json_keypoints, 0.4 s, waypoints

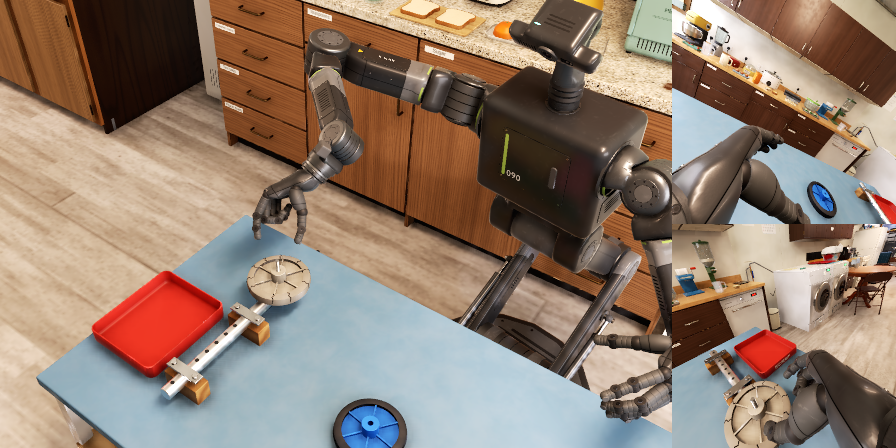R 565 -264 990, 53 39 -75, 59 -81 -1, 44, tips 15 6 124, 15 87 125, 6 44 74, -10 40 66, -21 39 59. L 467 369 1074, 55 -76 -35, -83 -55 -10, 96, tips 15 12 123, 21 -106 124, 4 -106 125, -13 -107 122, -28 -104 102. Base. Camera 1184 543 1899, -52 -54 -66, -72 70 0
{"right": {"points": [501.6, -311.2, 1080.5, 546.0, -238.1, 990.4, 584.0, -289.8, 990.1], "thumb": [15.0, 6.2, 124.4], "index": [15.0, 87.1, 125.4], "middle": [6.3, 43.7, 74.2], "ring": [-9.7, 39.9, 66.2], "little": [-21.4, 39.2, 59.4]}, "left": {"points": [400.9, 460.0, 1116.7, 418.6, 336.9, 1068.6, 514.7, 400.9, 1080.0], "thumb": [15.0, 12.0, 123.1], "index": [21.1, -105.7, 124.2], "middle": [4.0, -106.2, 125.3], "ring": [-12.6, -106.9, 121.5], "little": [-28.2, -104.4, 102.2]}, "base": [0.0, 0.0, 0.000]}

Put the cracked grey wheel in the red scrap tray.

{"right": {"points": [517.3, -290.6, 1079.2, 559.4, -215.1, 989.9, 599.3, -265.1, 989.4], "thumb": [15.0, 6.9, 124.3], "index": [15.0, 87.3, 125.4], "middle": [6.3, 43.3, 72.5], "ring": [-9.8, 40.1, 65.6], "little": [-21.2, 39.3, 59.5]}, "left": {"points": [400.9, 460.6, 1116.5, 418.6, 337.5, 1068.5, 514.7, 401.5, 1079.9]}, "base": [-0.4, -0.4, 0.000]}
